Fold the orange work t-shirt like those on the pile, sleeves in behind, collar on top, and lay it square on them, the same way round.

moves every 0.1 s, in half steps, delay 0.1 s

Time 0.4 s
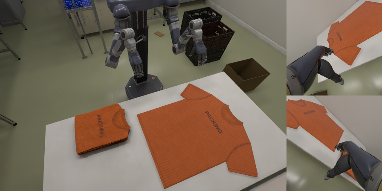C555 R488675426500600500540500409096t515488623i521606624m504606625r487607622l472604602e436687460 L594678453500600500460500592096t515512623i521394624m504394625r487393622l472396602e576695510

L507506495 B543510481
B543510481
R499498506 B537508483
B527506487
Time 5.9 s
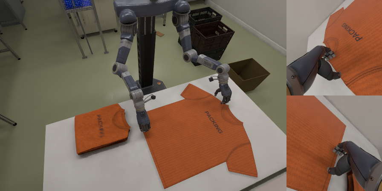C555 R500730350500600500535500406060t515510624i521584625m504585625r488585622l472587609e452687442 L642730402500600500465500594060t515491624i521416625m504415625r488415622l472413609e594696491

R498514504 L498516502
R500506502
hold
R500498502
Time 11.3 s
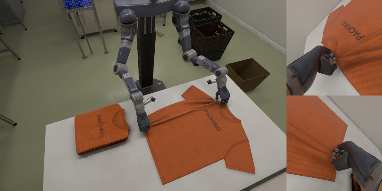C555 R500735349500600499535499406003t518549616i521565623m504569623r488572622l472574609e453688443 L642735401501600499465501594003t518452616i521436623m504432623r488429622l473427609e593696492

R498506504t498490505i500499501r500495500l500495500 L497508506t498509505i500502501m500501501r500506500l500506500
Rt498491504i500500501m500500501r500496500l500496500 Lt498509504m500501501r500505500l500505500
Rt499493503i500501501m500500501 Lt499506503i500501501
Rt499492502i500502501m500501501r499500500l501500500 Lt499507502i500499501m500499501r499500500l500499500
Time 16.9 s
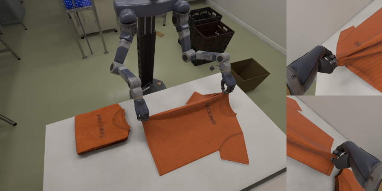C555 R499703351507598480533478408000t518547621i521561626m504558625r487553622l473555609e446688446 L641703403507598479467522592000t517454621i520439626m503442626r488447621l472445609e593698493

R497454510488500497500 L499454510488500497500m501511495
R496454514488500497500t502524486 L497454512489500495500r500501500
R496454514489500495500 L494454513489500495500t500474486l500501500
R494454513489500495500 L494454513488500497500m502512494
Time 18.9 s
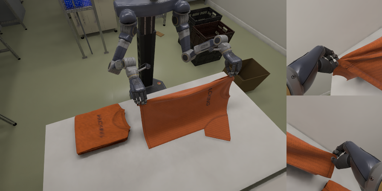C555 R497669358517585451529448420000t518548621i521561626m504559626r487553622l473555609e441689450 L639669411518585451471552580000t521454622i528440626m504442627r488449622l472447609e593699494

Rt502524487
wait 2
Ri499477491l500499500
Rm500489495r500499500 L500498502
R497494506 L500494504498500500500
R497488510498500498500t502525486 L497488508
R494478513496500498500i498477490 L496478514496500498500
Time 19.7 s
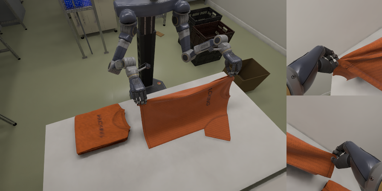C555 R496668359518585450529447420000t518547621i521561626m504558626r487552622l473554609e441690450 L639668411518585450471553580000t521454622i528440626m504442627r488449622l472447609e593699494

R492470517494500497500 L496468518494500497500
R490460519492500497500i500476490 L494462521492500497500
R489456523492498497500 L491456523490500497500
R489454525490500497500e486490498 L493454525490500497500
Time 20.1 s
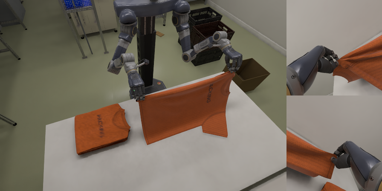C555 R495660362520582446528443423000t518547621i518562626m503557625r487552622l473554609e439689450 L637660415520582446472558577000t521454621i528440626m504442627r488449622l472447609e594698494

R489454523490500497500r500499500l500499500 L493454525492500497500
R489454523492500497500 L493452525492500497500
R491454525492500495500 L493452525490500497500
R491452525490500495500 L493454525490500497500
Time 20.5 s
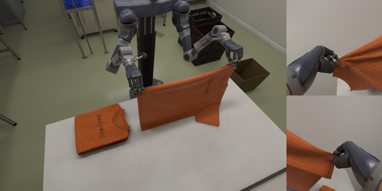C555 R493650367522578441526437427000t518547621i519562626m504557625r487551622l473553609e437687450 L636650420521577440473563573000t521454621i528440626m504441627r488449622l472447609e596696492

R489452525490500497500 L491454525492500497500
R489454525490500497500 L491454525492500495500
R489454525492500497500m501490495 L493454525490500495500
R489454525492500497500 L493454525490500497500
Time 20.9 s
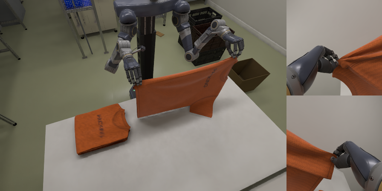C555 R491641371523573436525432431000t518548621i519562626m504557625r487551622l473553609e436686449 L635641424524573436475568569000t521454621i528440626m504441627r488449622l472447609e597694491

R489454527492498497500e487482494 L491454527492500497500
R489456527494500497500e485478492 L491456529494500497500
R491456527494500497500 L491456529494500499500
R491456527492500497500 L491456527494500499500
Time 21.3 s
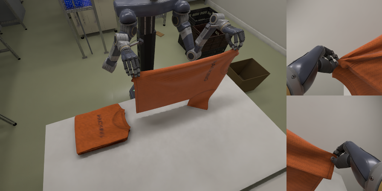C555 R488630377525569432524427435000t518548621i519562626m504557625r487551622l473553609e432680447 L632630430525569432476573565000t521454621i528440626m504441627r488449622l472447609e601688487

R489456529492500497500 L491456527492500497500
R489454529494500497500 L491456529492500497500
R489454529494500497500 L491456529494500497500
R491456527492500497500 L491456529494500497500l500501500
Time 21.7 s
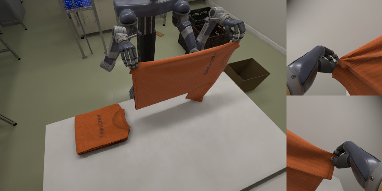C555 R486620383527565429522424439000t518548621i519562626m504557625r487551622l473553609e430675445 L630620436526565428478576561000t521454621i528440626m504441627r488449622l472447609e605682484

R491456527492500497500 L491456529492500497500
R489456527494500497500 L491456527492500497500
R489456529494500497500e485468492 L491456527494500497500
R491458527494500497500 L491458527494500497500
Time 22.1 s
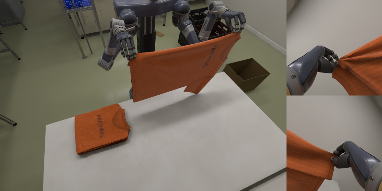C555 R484610388528561426521420443000t518548621i519562626m504557625r487551622l473553609e428669443 L628610441528560425480580557000t521454621i528440626m504441627r488449622l472448609e609675482

R491462525494500499500 L491462525494500499500
R494470519494500499500 L494470519496500500500
R496478514 L496478514496500498500
R497486510 L497488510
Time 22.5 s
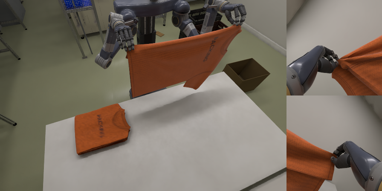C555 R483604392528558423520418446000t518548621i519562626m504557625r487551622l473553609e426665442 L627604445528558423480582554000t521454621i528440626m504441627r488449622l472448609e612670480

L499494506
hold
hold
hold
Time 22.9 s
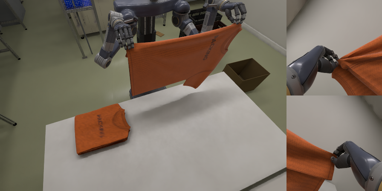C555 R483603393528558424520418446000t518548621i519562626m504557625r487551622l473553609e426664441 L627603445528557423481582554000t521454621i528440627m504441627r488449622l472448609e612668480

hold
hold
hold
hold
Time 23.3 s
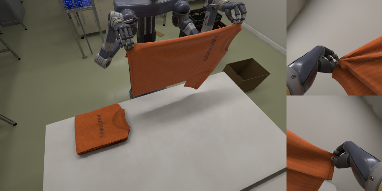C555 R483603393529558424520418446000t518548621i519562626m504557625r487551622l473553609e426664442 L627603445528557423481582554000t521454621i528440627m504441627r488449622l472448609e612668480

hold
R502504498 L502504500
R503510494 L502510496
R505516490 L503518490502500502500
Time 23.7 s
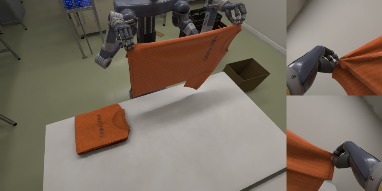C555 R483604392529558424520418446000t518548621i519562626m504557625r487551622l473553609e426664442 L627604445528557423481582554000t521454621i528440627m504441627r488449622l472448609e612669480

R507522487 L506524487
R508528483 L508528483
R508532479502502500500 L508532481500500500500
R511532477 L508532479502500500500
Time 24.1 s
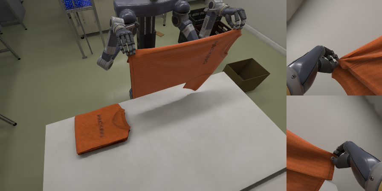C555 R485611387528558424520419445000t518548621i519562626m504557625r487551622l473553609e429671443 L629611440528558424480581555000t521454621i528440626m504441627r488449622l472448609e608677482

R511530475502500500500 L511530477
R511528475502500500500 L511530475502500502500
R511528473e507516509 L511530473502500502500
R509528473502500502500e507516509 L511528473502500500500
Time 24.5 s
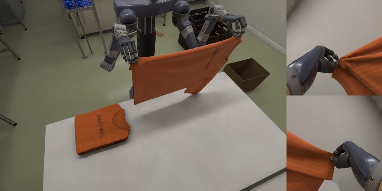C555 R488618381528560425520420444000t518548621i519562626m504557625r487551622l473553609e431677445 L631618434527560425479580556000t521454621i528440626m504441627r488449622l472448609e604683484

R509528475502500502500e511518505 L511528475502500500500
R511528475504500500500 L511528475504498500500
R511528473 L511530475
R511528473502500500500 L509528473502500502500
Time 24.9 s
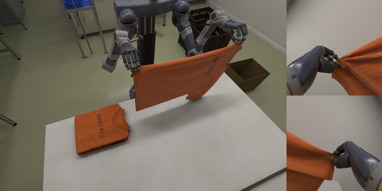C555 R490624374527562426521421442000t518548621i519562626m504557625r487551622l473553609e434680446 L633625427527562427479578558000t521454621i528440626m504441627r488449622l472448609e601688486

R509528475 L511528475502500502500
R509528475502500500500 L511528475502500500500
R511528475502500502500 L511530475502500500500
R511528475502500502500 L511530475
